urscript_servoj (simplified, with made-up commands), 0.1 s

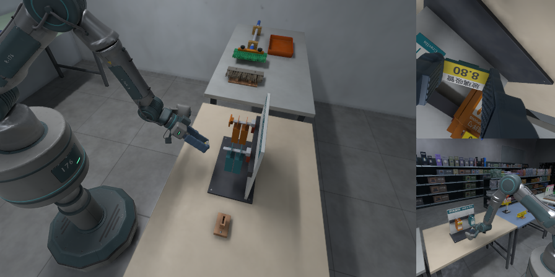R joints -18 45 115 23 -36 -34, 693 160 118, 82 3 -58, -27 90 -34, 46. Torso joints 219. Base. Camera 784 -407 761, -9 67 -73, 98 17 4
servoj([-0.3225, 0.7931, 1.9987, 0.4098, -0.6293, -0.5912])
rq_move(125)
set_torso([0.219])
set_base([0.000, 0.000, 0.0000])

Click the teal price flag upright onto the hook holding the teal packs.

servoj([-0.3294, 0.8285, 2.0324, 0.3969, -0.8544, -0.4879])
rq_move(153)
set_base([0.000, 0.000, 0.0001])
